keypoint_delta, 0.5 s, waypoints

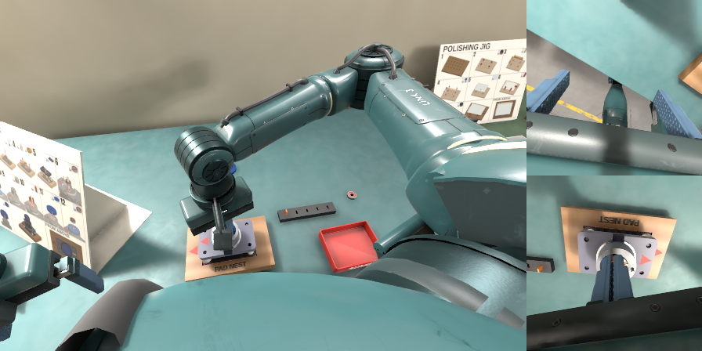R -76 402 209, 1 100 0, -87 1 -49, 2. L -318 373 71, 0 100 -1, 87 0 50, 110. Base. Head -30 48. Camera 526, 0 74 67, 100 0 0

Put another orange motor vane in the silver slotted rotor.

R500512500496500497504500502 B500500500
